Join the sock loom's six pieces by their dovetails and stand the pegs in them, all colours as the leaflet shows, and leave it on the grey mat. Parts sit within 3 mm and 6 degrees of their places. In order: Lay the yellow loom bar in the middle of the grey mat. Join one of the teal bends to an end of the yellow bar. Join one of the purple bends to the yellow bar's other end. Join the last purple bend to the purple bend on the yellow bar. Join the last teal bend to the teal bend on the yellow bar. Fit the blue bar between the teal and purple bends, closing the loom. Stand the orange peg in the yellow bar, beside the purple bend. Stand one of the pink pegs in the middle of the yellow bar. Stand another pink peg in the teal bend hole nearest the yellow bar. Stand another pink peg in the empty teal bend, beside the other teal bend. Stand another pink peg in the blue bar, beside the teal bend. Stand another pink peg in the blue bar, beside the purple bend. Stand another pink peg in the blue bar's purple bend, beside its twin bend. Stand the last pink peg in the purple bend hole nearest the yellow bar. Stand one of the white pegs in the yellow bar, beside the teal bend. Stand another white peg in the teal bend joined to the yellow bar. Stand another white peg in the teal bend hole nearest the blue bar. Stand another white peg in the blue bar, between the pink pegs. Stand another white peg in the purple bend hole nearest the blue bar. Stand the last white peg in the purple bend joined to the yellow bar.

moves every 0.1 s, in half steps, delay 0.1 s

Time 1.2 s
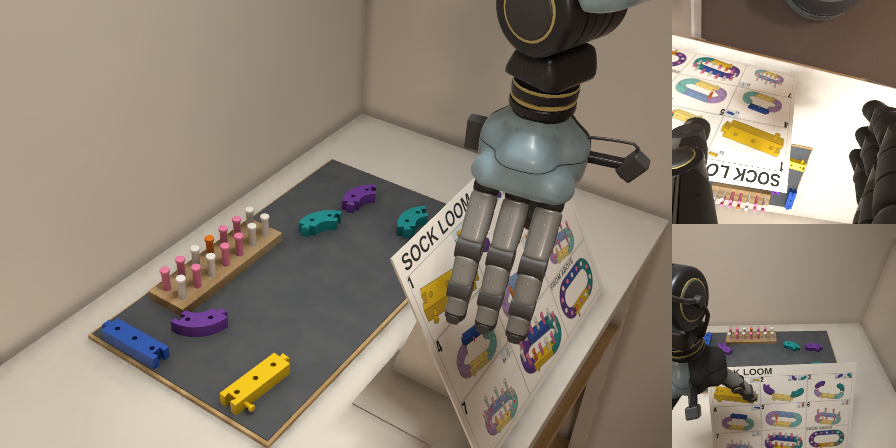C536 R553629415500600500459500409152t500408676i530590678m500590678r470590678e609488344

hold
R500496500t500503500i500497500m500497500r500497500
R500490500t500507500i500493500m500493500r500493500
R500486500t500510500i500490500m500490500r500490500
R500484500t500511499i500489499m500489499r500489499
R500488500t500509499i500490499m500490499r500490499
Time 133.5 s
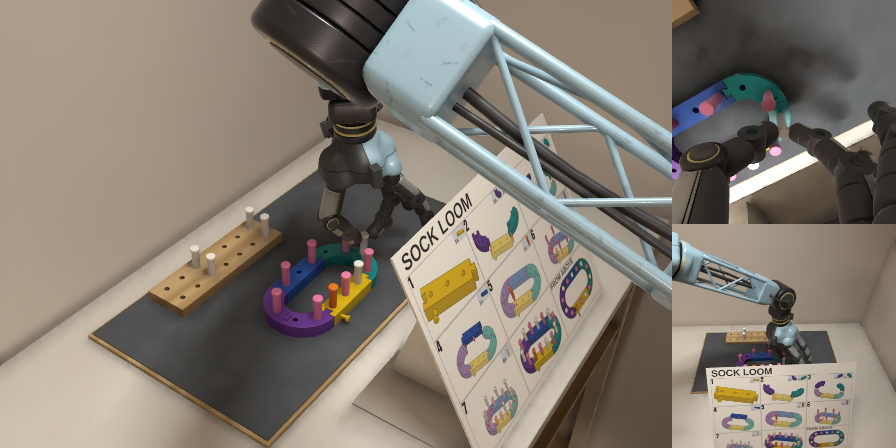C536 R519684500511599505590488542009t500482675i530595677m500515678r470595676e508555398

R500506500
R500512500t500506498m500491497
R500514500t500502499m500497499
R500508500t500499500m500501500
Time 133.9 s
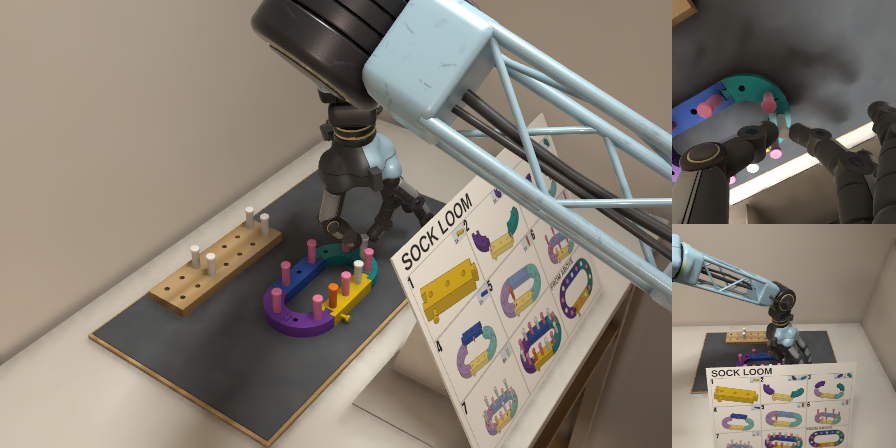C536 R519686500511599505590488542010t500482675i530595677m500515678r470595676e508556398

hold
Rt500499500m500501500
Rt500499500
Rt500497500m500503500
R500492500t500496500m500503500
R495480502500498500500
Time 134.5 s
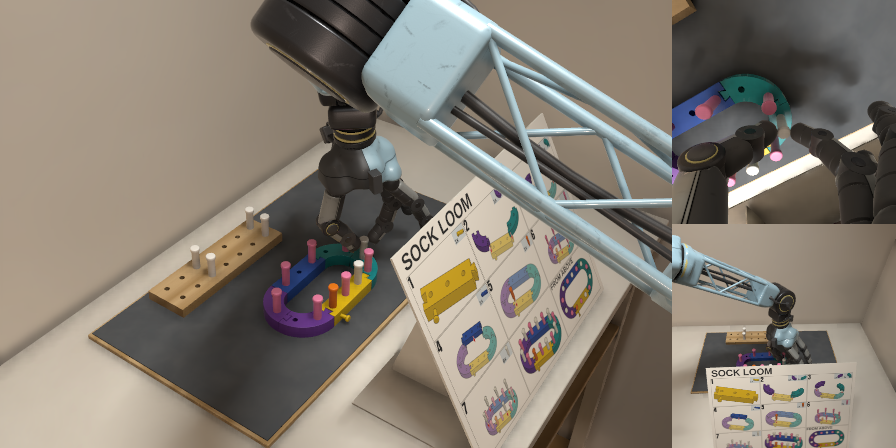C536 R519686500511599505590488542015t500479675i530595677m500518678r470595676e508556398

R482460508500488500500t500498500i500515492m500502500r500514493
R463448513500474500500i500518490m500502500r500520489
R432454525500454500500i500518489r500522486e503488497
R404470535500436500500i500514490r500515489e502506507
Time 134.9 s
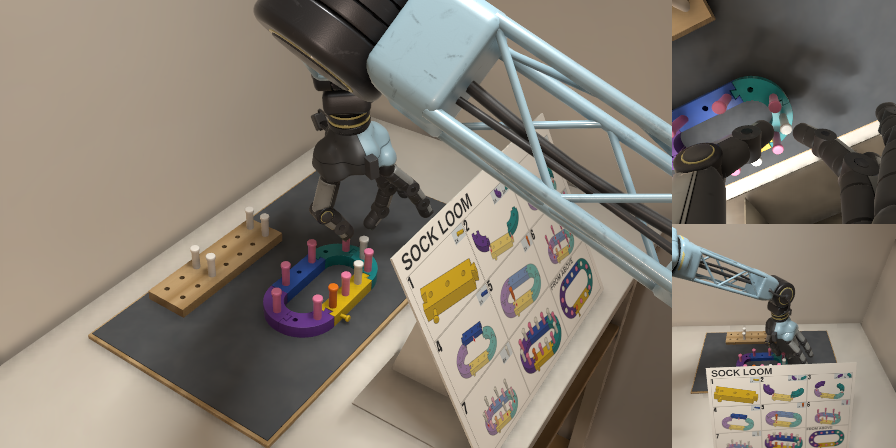C536 R514678502510599506584488553020t500477676i530609669m500520678r470610669e509552397

R386488543500424500500i500513490r500511491
R383498546502422501500i500510492
R393512541502428501500r500504496
R407528534502438501500r500502498
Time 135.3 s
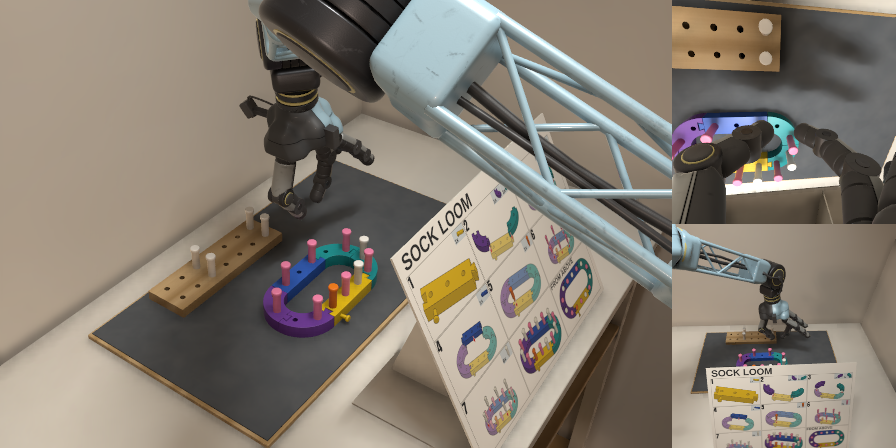C536 R491675511506599511546488588021t500477676i530623659m500521678r470623658e510558403

R437534522501458503500i500501499
R467526513501478503500i500501499
R490514504501492503500
R497506501
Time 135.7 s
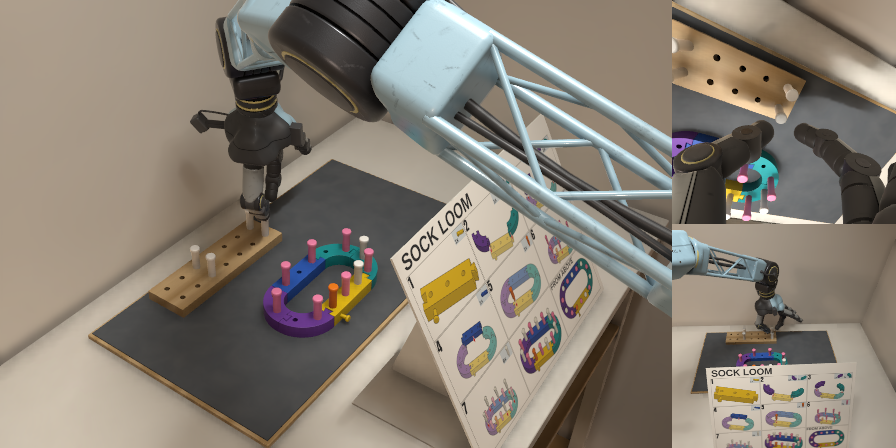C536 R480681515504599512522487597021t500477676i530624657m500521678r470624657e511564407

hold
hold
hold
R500508500
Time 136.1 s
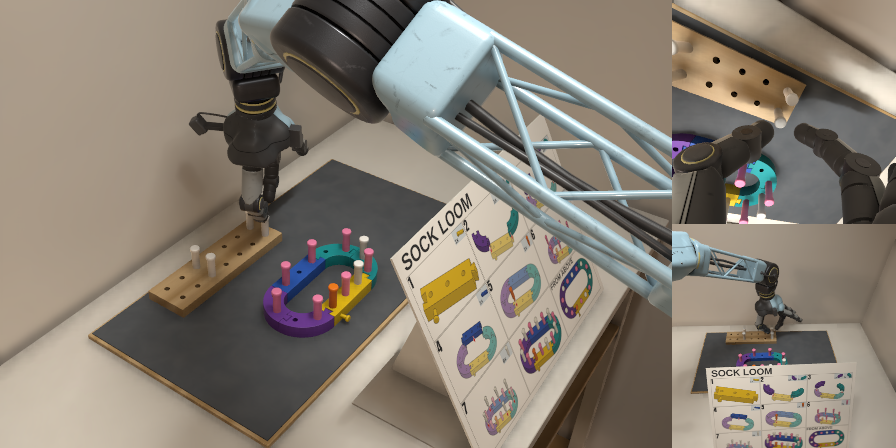C536 R480681515503599512522487597021t500477676i530625657m500521678r470624657e511563407

R501518498
R501524498
R500522500t500501501m500498500
R500516500t500504501m500494500e494514498
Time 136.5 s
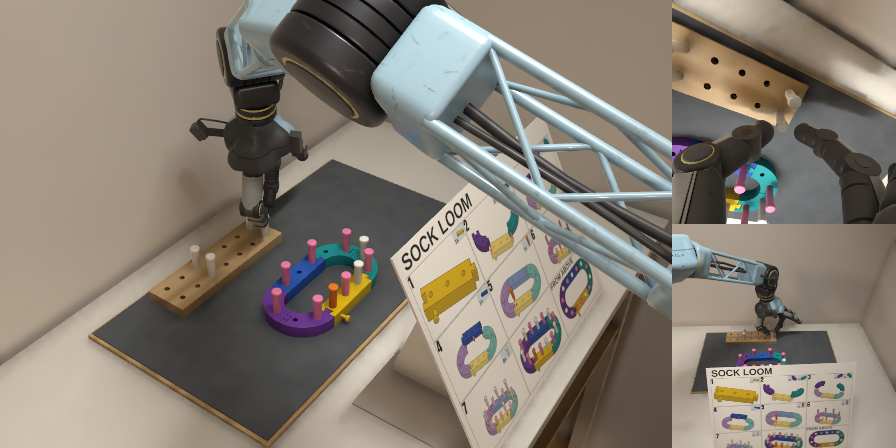C536 R480685515503599512522487597021t500477676i530625657m500521678r470624657e510565408

R500510500t500504500
Rt500506500m500495500
R500502500t500504499i500499501m500495498r500499501
Rt500508497i500494505m500489495r500496504
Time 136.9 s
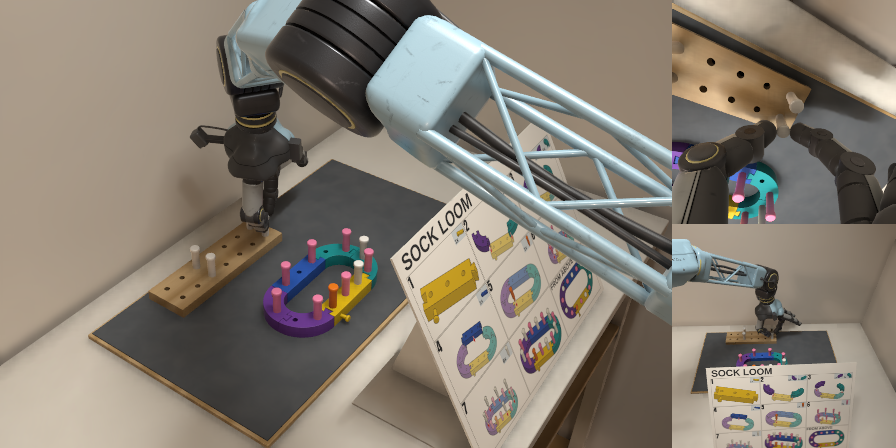C536 R480687515503599512522487597012t500481676i530625657m500516679r470624657e510567407

R500500500t500510496i500493506m500484493r500493506
R500492500t500508497i500493506m500488495r500492506
R500484500t500508497i500492506r500492506
R503466499500496500500i500492506r500492506
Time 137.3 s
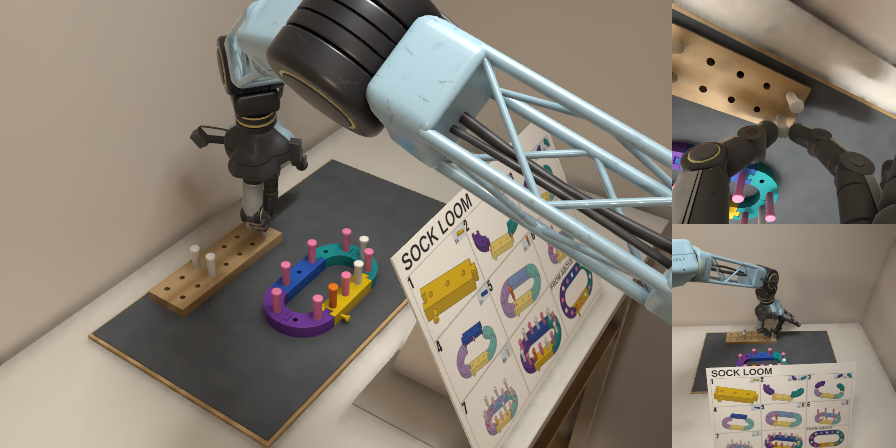C536 R480686515503599512522487597009t500482676i530618663m500514677r470617663e510566407

R508454497500490500500i500492506r500492505
R523454492502476501500i500492505r500492505
R536468484500458500500i500492505r500492505
R551484479500442500500r500492505
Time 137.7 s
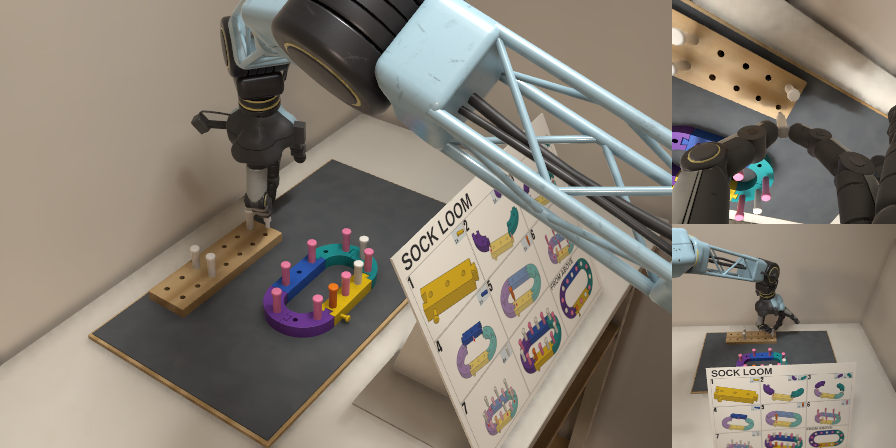C536 R483678514501599513510487599009t500482676i530608670m500514677r470608669e513556406

R561494477500432500500i500493504r500492505
R566498475501428498500r500491504e551430514
R564498474499428497500e557436518
R562502475498430499500i500497501r500495502e561444524
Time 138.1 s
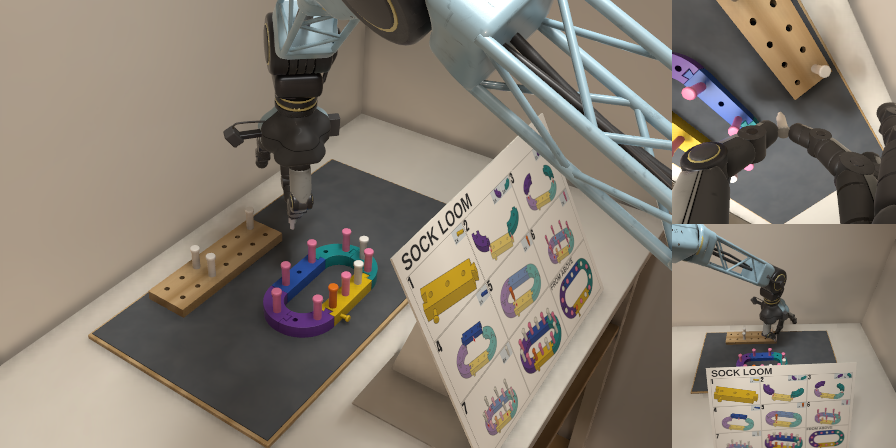C536 R494677509495599513463486592009t500482676i530601674m500514677r470598675e523541408

R558506478498436499500e562452529
R546510482498450499500i500498501e550468526
R526514489498468499500i500496501e529488520
R512514496500486500500e513500511
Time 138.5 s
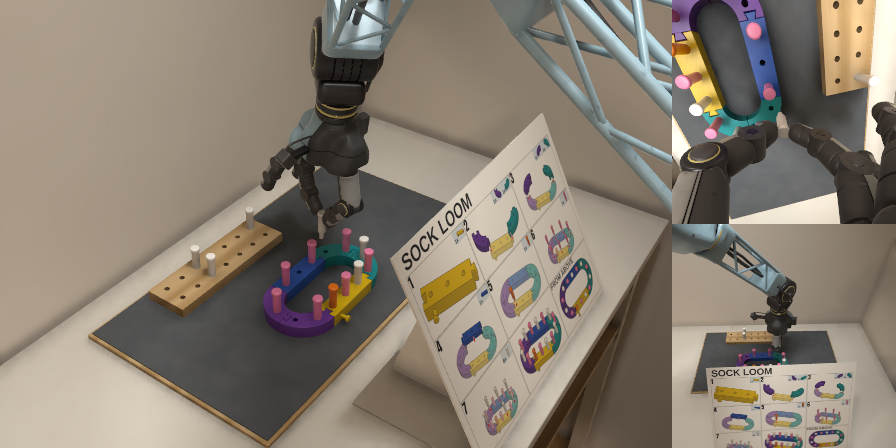C536 R505678504491599509430487570009t500482676i530598675m500514677r470595676e533534413

R503510499500496500500
R503502499
hold
hold
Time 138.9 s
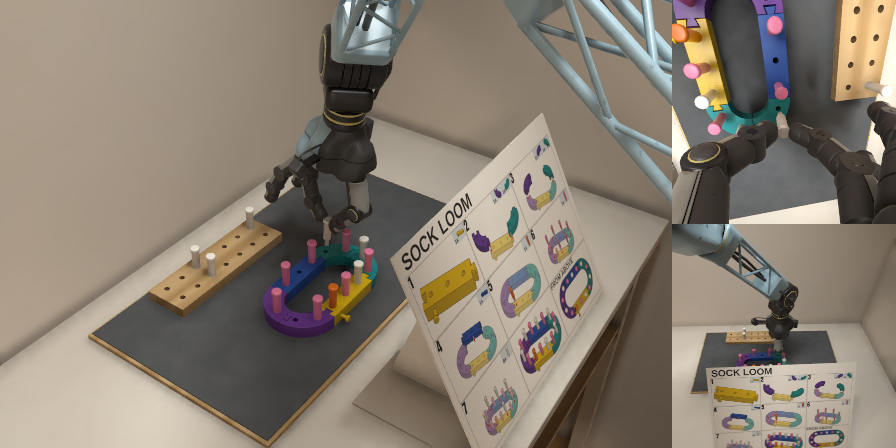C536 R505680504490599509427487567009t500482676i530594676m500514677r470595676e534534414

R497506497
R495512491499500497500
R496514494
R500510500
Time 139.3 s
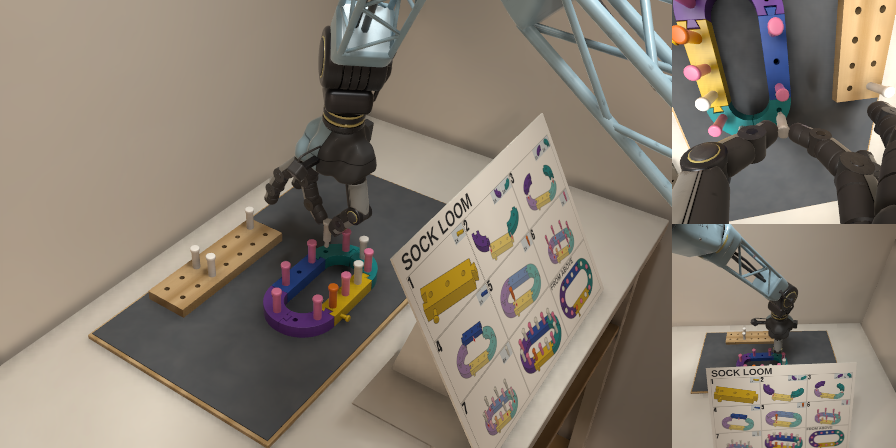C536 R505681503491599508427488567009t500482676i530594676m500514677r470595676e533535414

R501510503
R501512503
hold
hold
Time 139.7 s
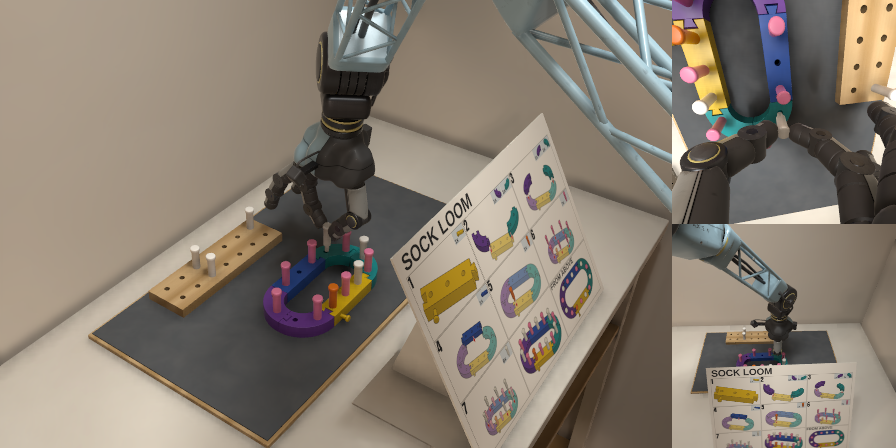C536 R505683504491599509427488567009t500483675i530594676m500515677r470595676e533536415

Rt500509497m500485495
Rt500510496
hold
R501504498
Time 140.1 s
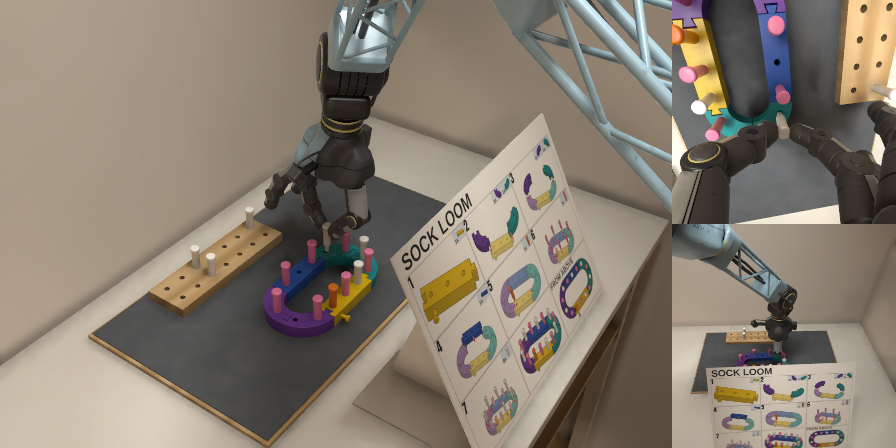C536 R505683504491599509427488567009t500483675i530594676m500515677r470595676e533536415

R501498498
R501492498
R504488501
R503486503t500508497m500486495
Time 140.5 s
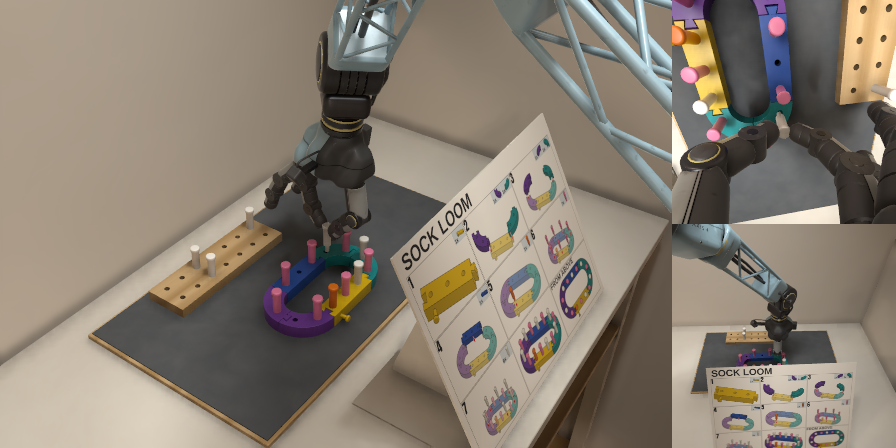C536 R505682504491599509427488567009t500483675i530594676m500515678r470595676e533535414

R503492503
Rm500488495
Rt500507497
Rt500507498m500489496
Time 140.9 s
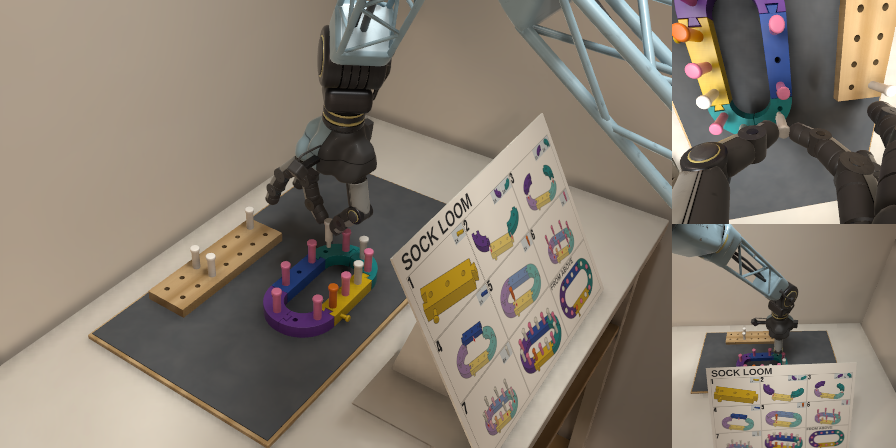C536 R506680504491599508427488567009t500483675i530594676m500515678r470595676e533535414

Rm500490496
R494502498
R491504494502500501500
R493506495t500506498m500491497
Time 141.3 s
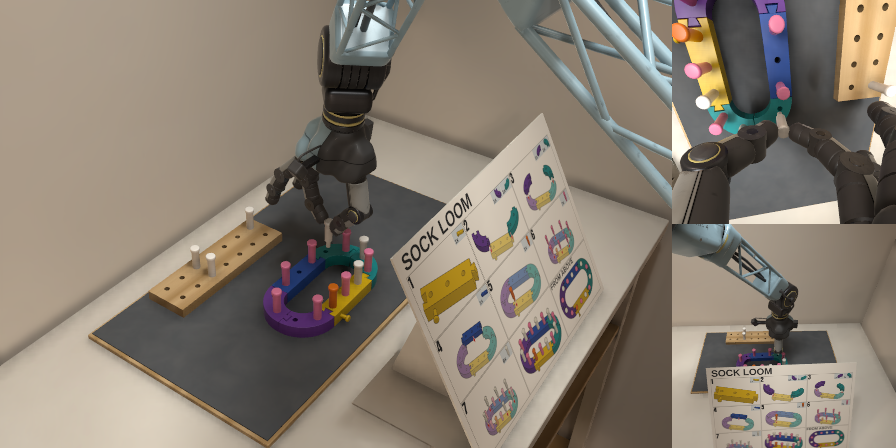C536 R505681504491599509427488567009t500482676i530594676m500515678r470595676e533535414

R499506497m500492497
R502506501
R501508503t500505498i500501500m500493497
R501510503i500502500r500501500
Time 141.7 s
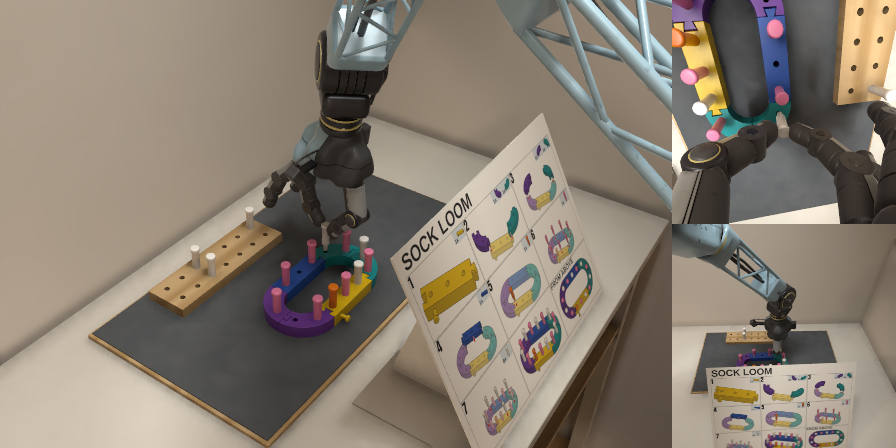C536 R505682504491599509427487567010t500482676i530594676m500515678r470595676e533536414

R501512503i500502499r500502499
Ri500502499r500502499
Ri500501500m500491497
R500500500t500506498i500499500r500499500
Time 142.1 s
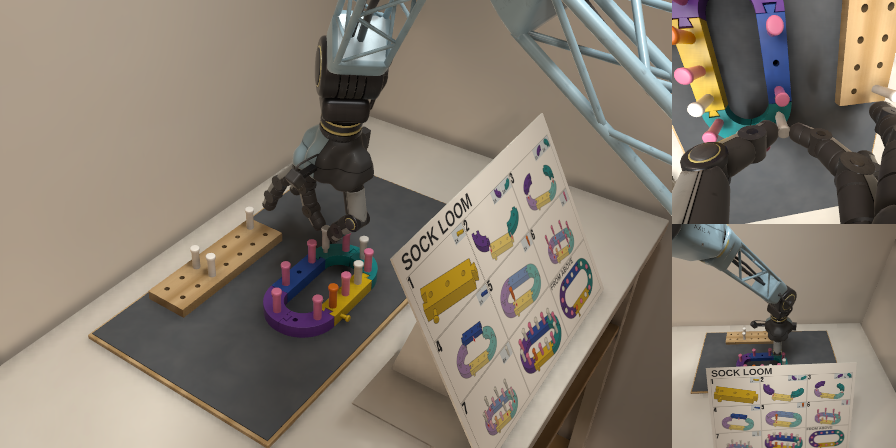C536 R505684504491599509427487567010t500482676i530597675m500515678r470596675e533537415

Ri500498501r500499501
hold
R500504500r500499501
R501510498
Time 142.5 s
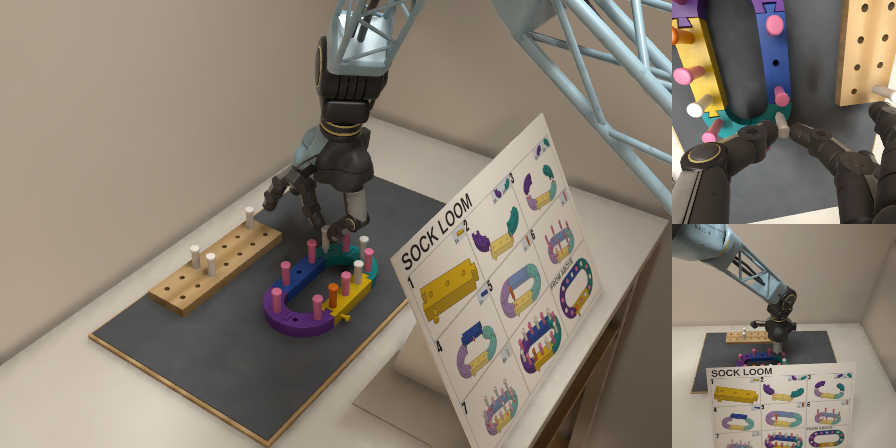C536 R505684504491599509427487567010t500482676i530595676m500515678r470596676e533537415

R501512498t500503499m500496499
R500510500t500501500m500499500r500501500
Rt500499500m500501500
hold
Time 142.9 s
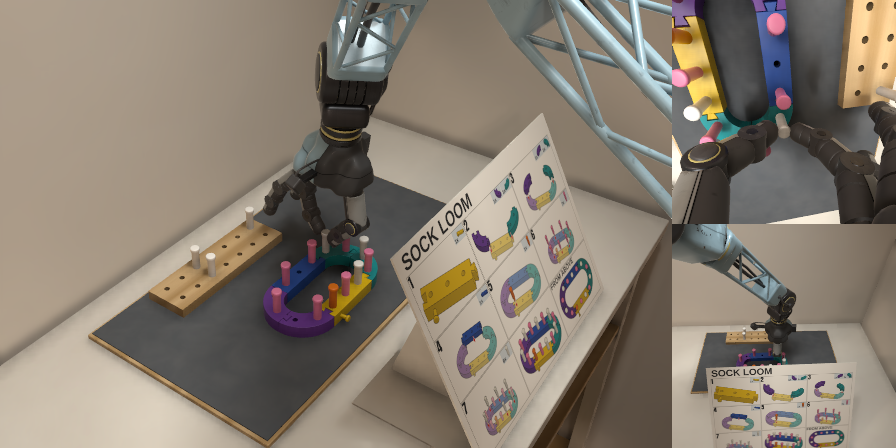C536 R505686504491599509427487567011t500482676i530595676m500516679r470596676e533538416

Rt500498500m500501500
Rt500498500
R498496499t500495500m500504500
R498490499
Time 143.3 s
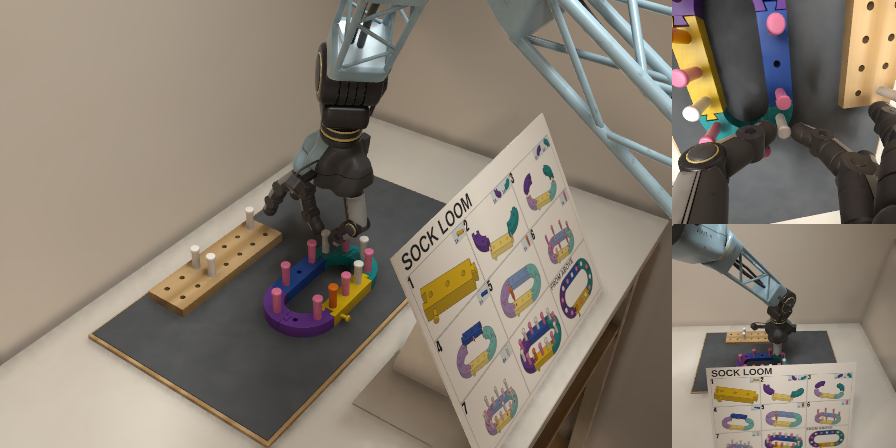C536 R505686504491599509427487567015t500479676i530595676m500518679r470596676e532538416

R498476499500498500500t500498500i500509496r500508496
R497462503500492500500i500518490r500515491
R486462509500478500500i500519489r500516490
R470474516500460500500i500516489r500515490e512502513
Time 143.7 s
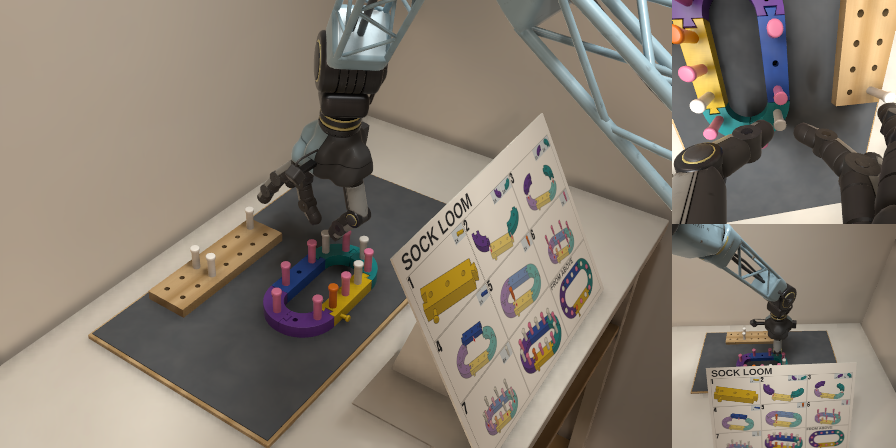C536 R503680504490599509422487562021t500477676i530610668m500521679r470608669e534535415

R454490525500440500500i500513490r500515489e512520530
R443498531498424499500i500510492r500511491e515536543
R438500536500416500500r500507494e517548554
R436500537500412500500e516556552
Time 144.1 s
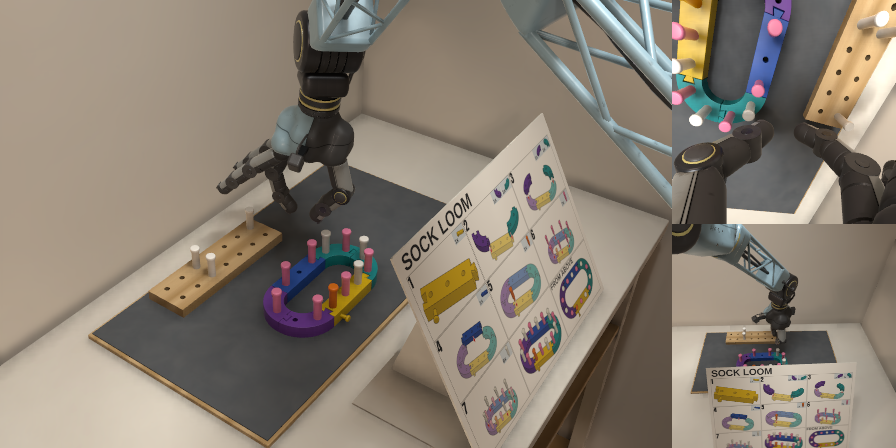C536 R492678510488599503402488517021t500477676i530624658m500521679r470622659e537541422

R434498536499412502500i500501499r500502498e511564549
R434500536499414502500
R439504534499420502500
R446506528500430500500
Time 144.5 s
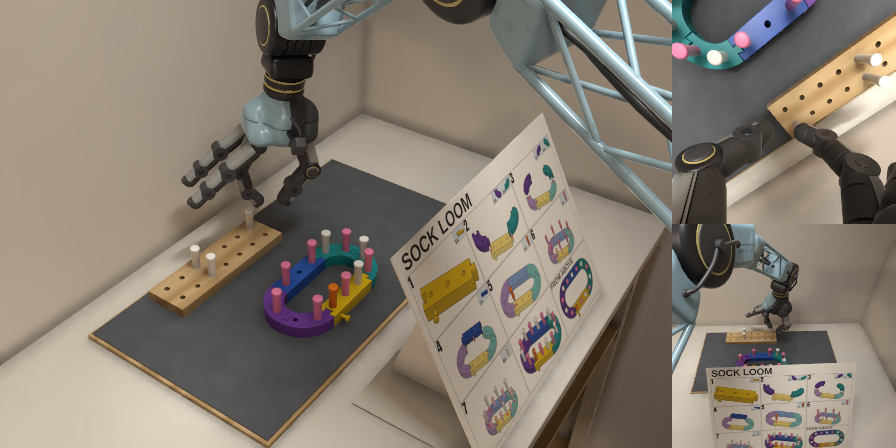C536 R479678517488599494410487458021t500477676i530624657m500521679r470624657e538556432

R462510519500450500500
R477516510500470500500
R490516504501488503500
R495508502501496503500
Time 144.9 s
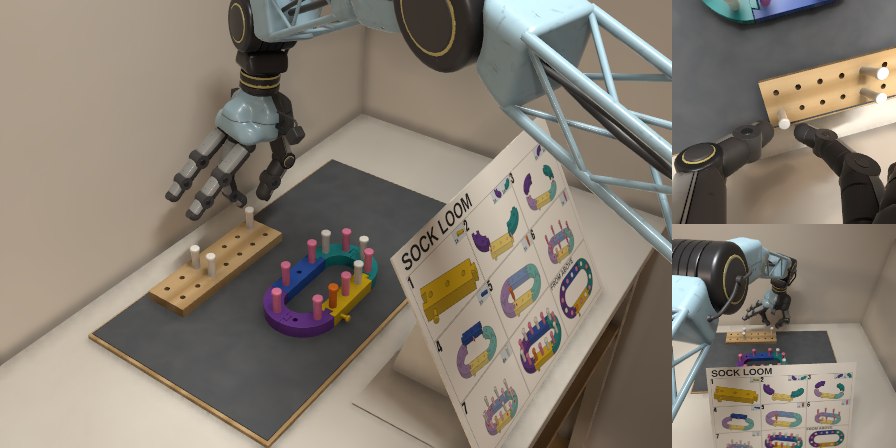C536 R474681520490599491424487436021t500477676i530624657m500521679r470624657e537567436

hold
hold
hold
R499508497
R497516497
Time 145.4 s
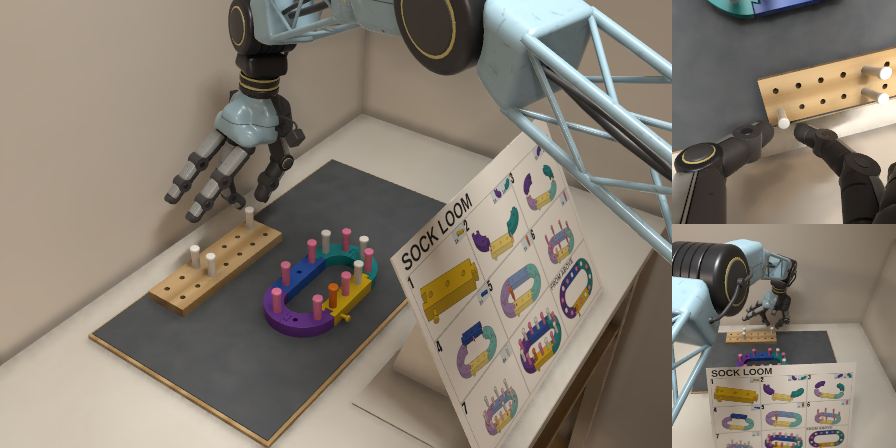C536 R473682520490599492424487436021t500477676i530624657m500521679r470624657e537567436

R497524497
R498520499t500502500m500497500
R500516500t500506500m500494500
R500512500
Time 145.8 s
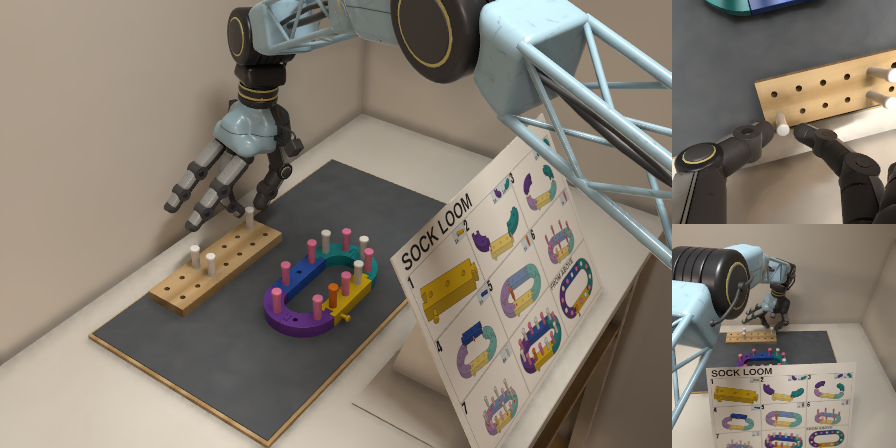C536 R473686520490599492424487436017t500479676i530624657m500519679r470624657e537570436

Rt500502500m500497499
R500502500t500505498i500497503m500491497r500497503
Rt500506498i500493506m500490496r500493506
Rt500507497m500490496r500493506
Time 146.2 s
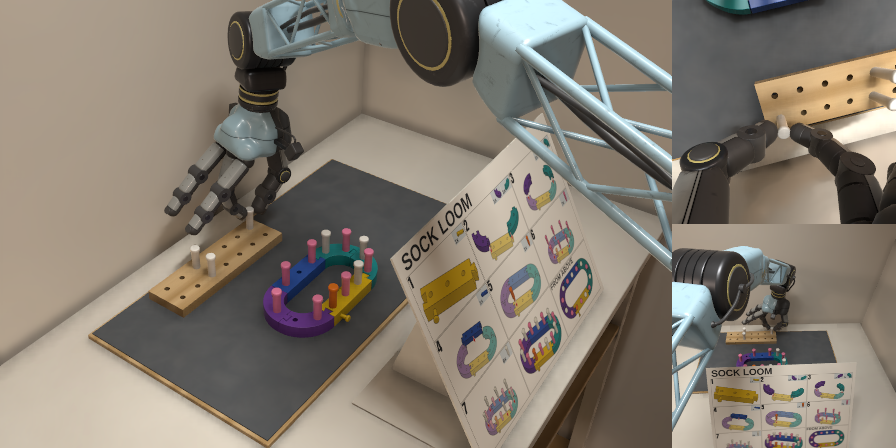C536 R473687520490599492424487436010t500482676i530622659m500515678r470622659e537570436

R500494500i500492506m500490496r500492506
R500484500t500507497i500492506r500492506
R500466500i500492506r500492506
R503454497500502500500i500492505m500489496r500492505
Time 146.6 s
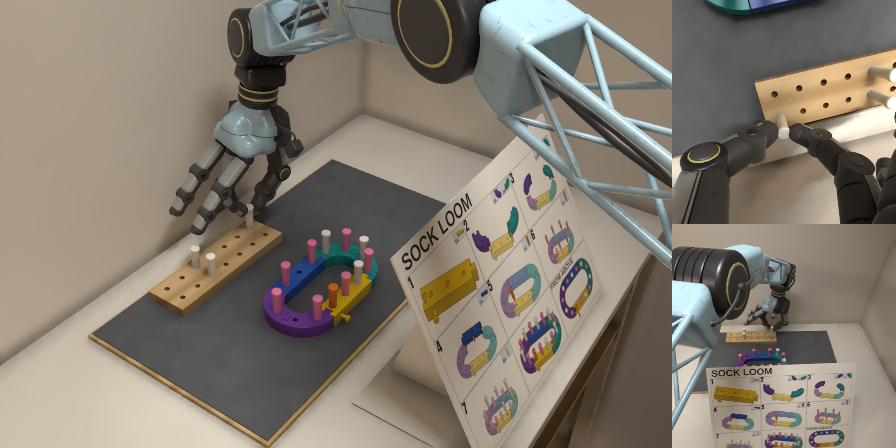C536 R473684520490599492424487436009t500482675i530613667m500515678r470612667e537568436

R510456487500508500500i500492505r500492505
R521468474498518499500t500507498i500492505r500492505
R534484453498530499500i500492505r500492505
R546494439500540500500i500493504r500492504e505404455
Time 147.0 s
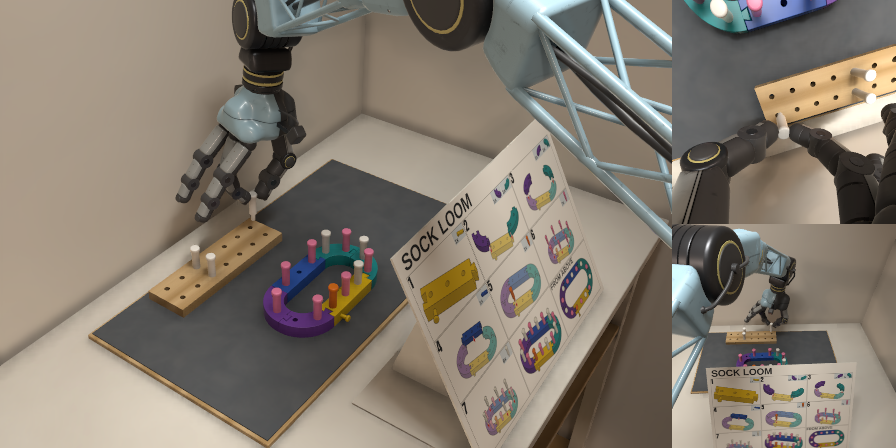C536 R477677515489599493417487446009t500482676i530603673m500515678r470603672e539556432

R556498423500548500500e504398446
R563498417500554500500e506402442
R562500419498552499500t500506498i500498500m500491497r500496501e506416447
R556504430498546499500
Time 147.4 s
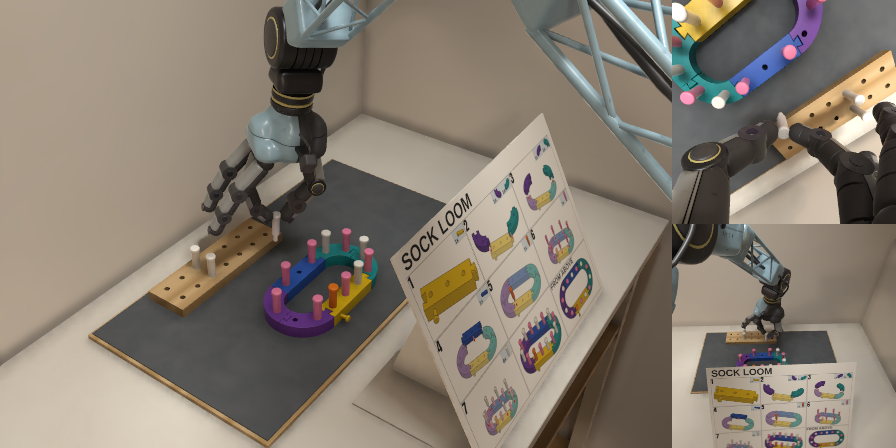C536 R489677499486599498403486478009t500482676i530598675m500515678r470597675e540536421

R538510446498534499500i500498501m500492497r500498501
R525518469499520497500i500497501
R512514485499508497500t500505498i500498501r500501500
R502510494i500499500m500492497r500501500
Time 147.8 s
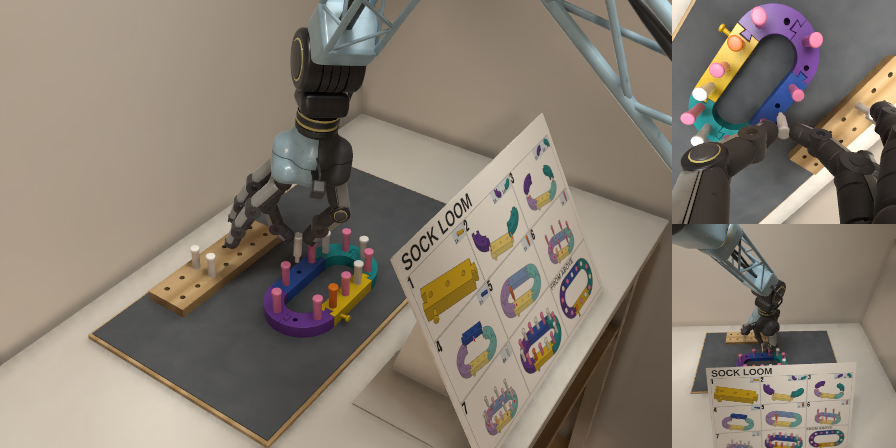C536 R495680492487599500401487495010t500482676i530595676m500515678r470595676e540531417

Ri500502499r500502499
Rm500493497r500502499
Ri500502499
R501500498i500502499
R502504494501500498500
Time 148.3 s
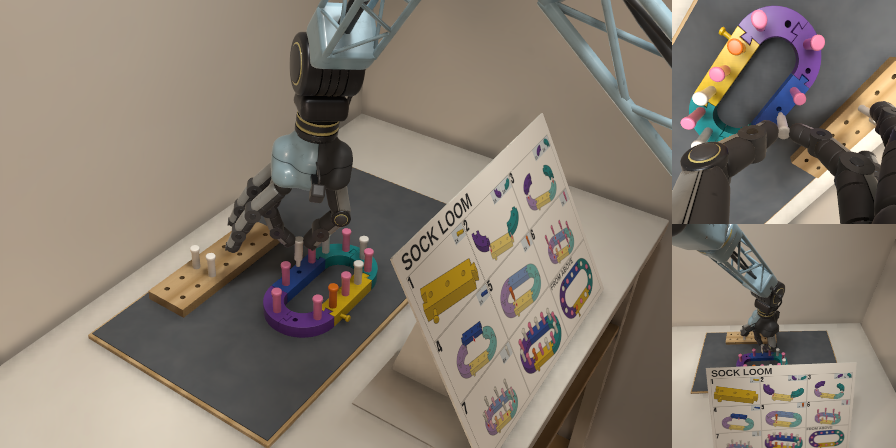C536 R495680491487599499401487495010t500482676i530597675m500515678r470597675e540531417

R501510492t500506498i500499500m500491497r500499500
R498512493i500498501m500490497r500498501
R500510500t500507497
R501510503i500498501
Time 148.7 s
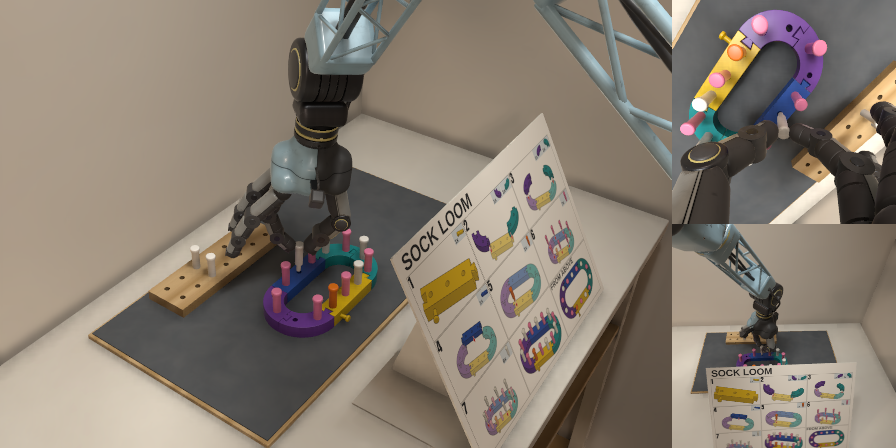C536 R495682490488599500401488495009t500482676i530596675m500515678r470596675e539532417

R499510502t500506498m500491497
R499508502t500505498m500492497
Ri500501500r500501500
R500500500i500502499m500493497r500502499
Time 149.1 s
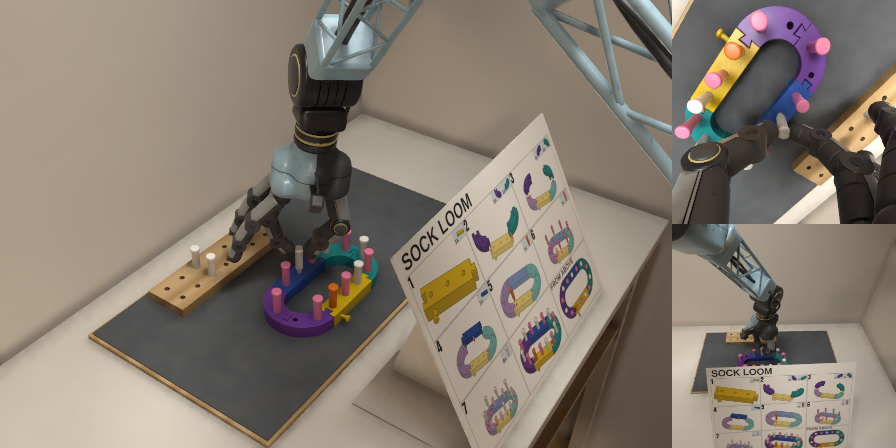C536 R495684491488599500401488495010t500482676i530595676m500515678r470595676e539533417

Rt500504498i500503499r500503499
Ri500504498r500503498
R501504498t500505498
R501510498t500507498i500501500m500491497r500500499
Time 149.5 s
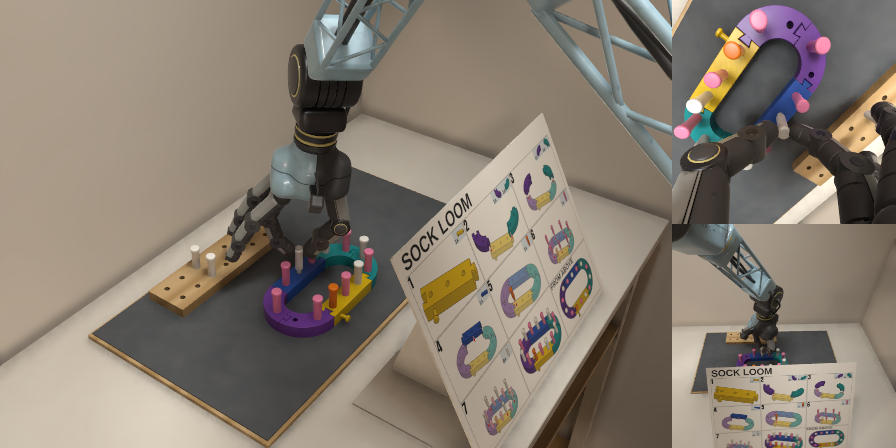C536 R494684491488599500401488495010t500482676i530598675m500515678r470598675e539533417

R501514498t500503499i500499500m500495499r500499500
R500510500t500499500m500500501
R500506500m500501500r500500501
Rt500499500
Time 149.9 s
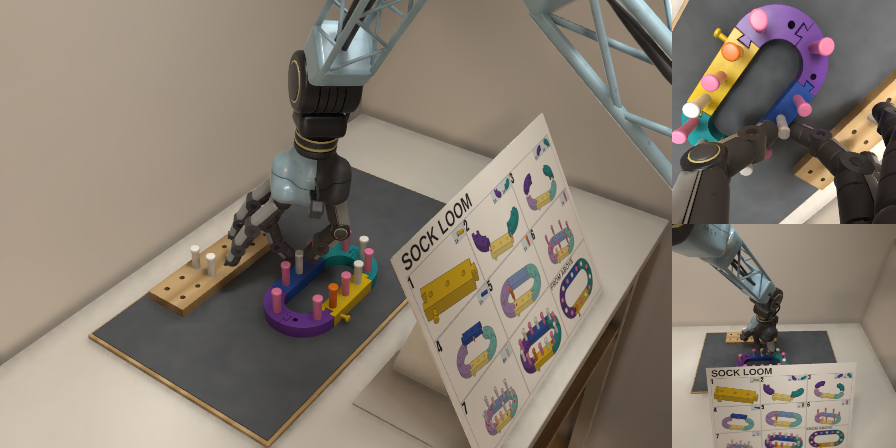C536 R495686490488599500401488495011t500481676i530598674m500516679r470598674e538534418

Rt500499500m500501499
Rt500498500m500501499
R500494500t500496500m500504500
R500488500m500503500
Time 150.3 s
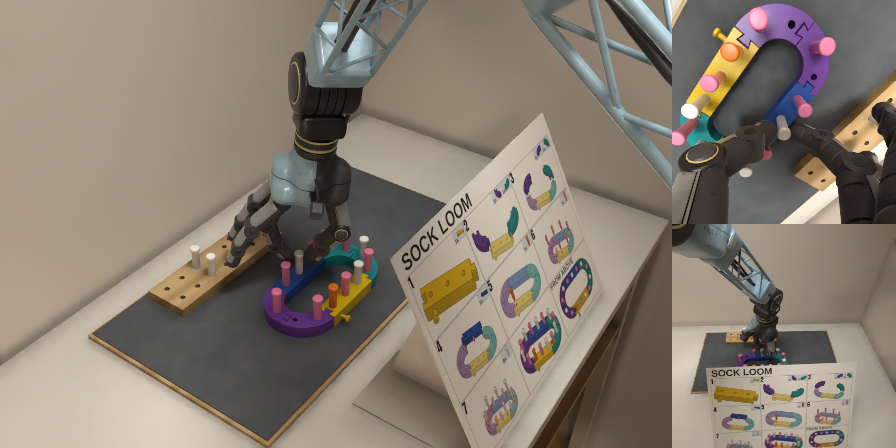C536 R495686490488599500401488495015t500480676i530598674m500518678r470598675e538534418

R497476501t500498500i500509496m500503500r500509495
R490462498501498498500i500517490r500516490
R468460498500494500500i500519488r500516490
R439474497500486500500i500517488r500516489
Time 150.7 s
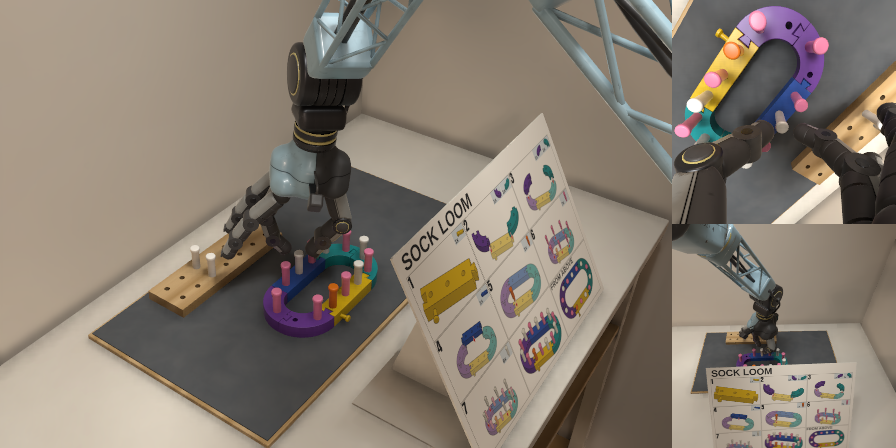C536 R493681490488599500401488494020t500477676i530609669m500521678r470608669e538531415

R413490498500480500500r500512491e464530492
R390498495500476500500i500507494r500509493e454544492
R388500494499476502500i500504497e456550498
R401506495499478502500r500503497
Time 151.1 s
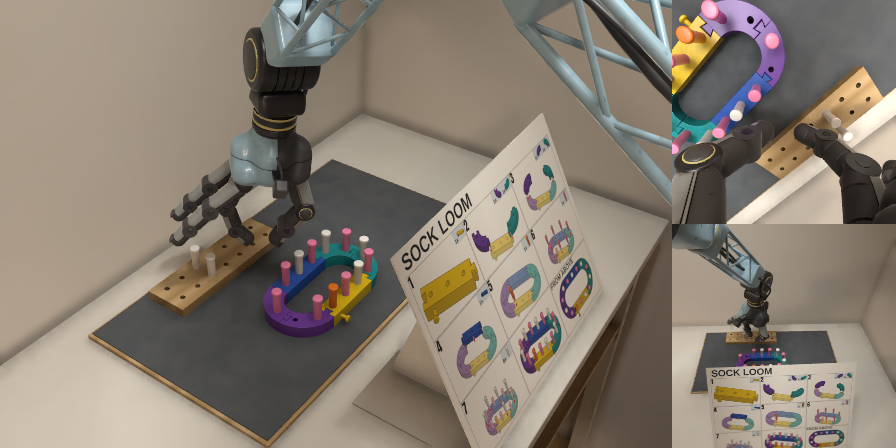C536 R475678490488599498403488480020t500477676i530622659m500521678r470623659e530539414

R428512497499484502500r500501499
R456516498499490502500
R481514499r500503497
hold
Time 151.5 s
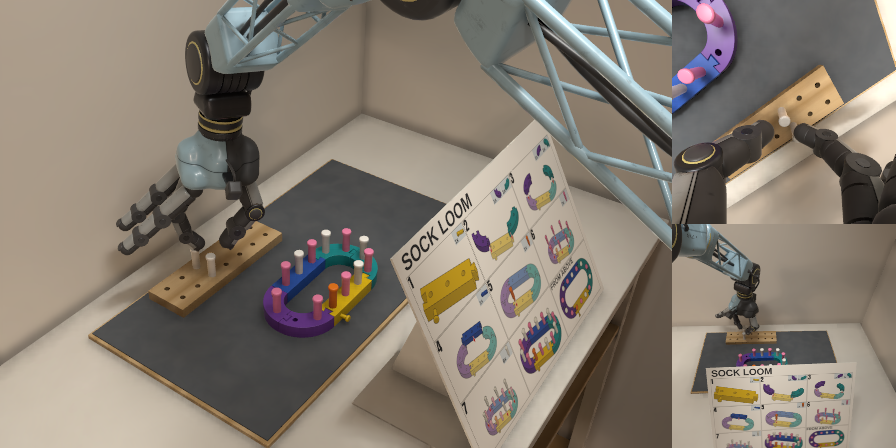C536 R462681489488599496405487470020t500477676i530625657m500521678r470622659e526546415

hold
R500498500
hold
R500502500
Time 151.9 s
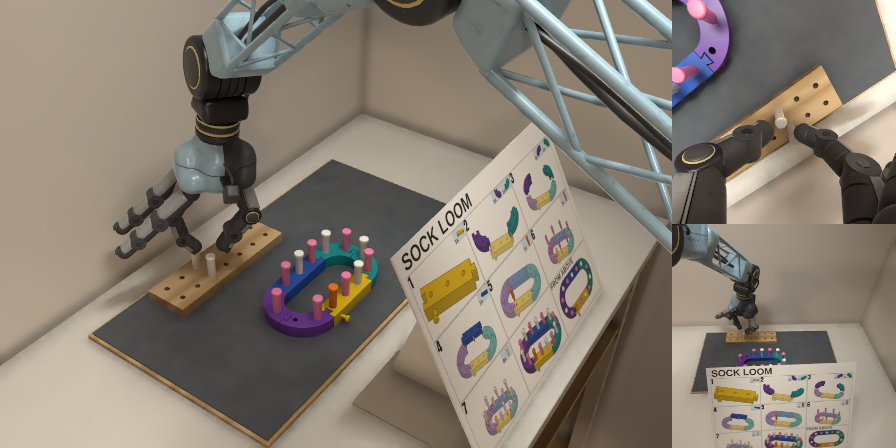C536 R461681489488599496405487471020t500477676i530624657m500521678r470622659e526546416

R501508498
R503516499
R503520499
R500522500t500502500m500498500r500503498
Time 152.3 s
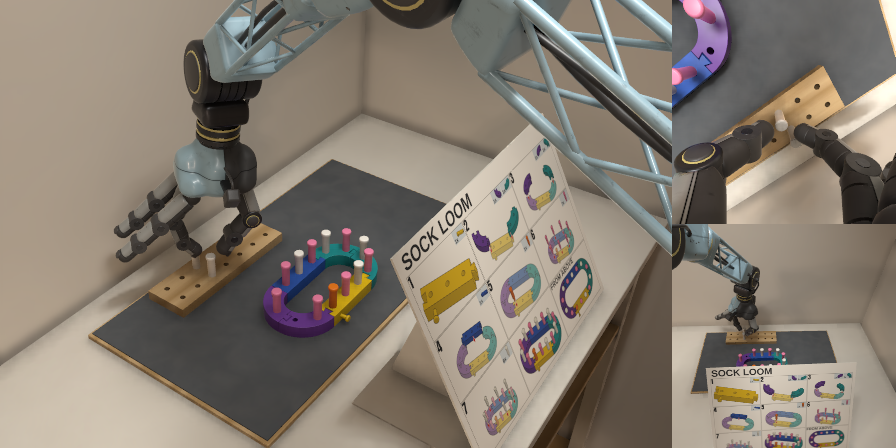C536 R461684489488599496405487471020t500477676i530624657m500521678r470622659e526548416

R500518500t500505500m500495500
R500512500
R500504500t500505500m500495500
Rt500503499m500496499r500500501
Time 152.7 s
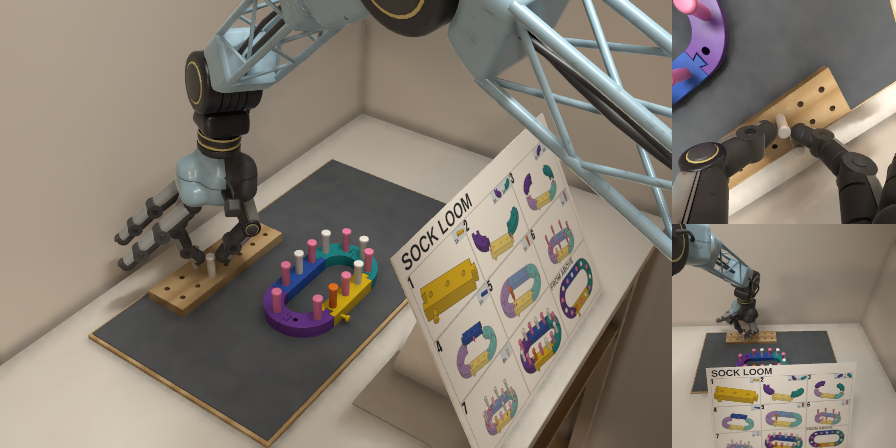C536 R461687489487599496405487471012t500481676i530624657m500517678r470624657e525549417

R500500500t500506497i500497503m500490496r500494505
Rt500510496i500492506m500484493r500493506
R500494500t500509496i500491508m500486494r500490508
R500484500t500510496i500492506m500485494r500493505
